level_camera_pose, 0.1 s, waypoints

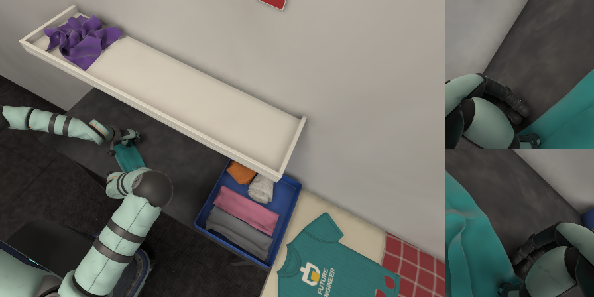R -190 963 315, -2 100 -2, 74 3 67, 23, tips 13 22 104, 18 57 105, 3 58 105. L -286 963 490, -1 100 -1, -76 -2 -65, 22, tips 12 -22 104, 18 -57 105, 3 -58 105. Base. Camera 1776, 10 89 45, 99 -12 0
R453741329498600498574503567023t500500500i500500500m500500500 L429741373499600499424498435022t500500500i500500500m500500500 B500500500

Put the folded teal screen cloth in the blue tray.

R452741328497600497573504568021t500501500i500499500m500499500 L429741373498600498424497435022t500502500i500501500 B500501500
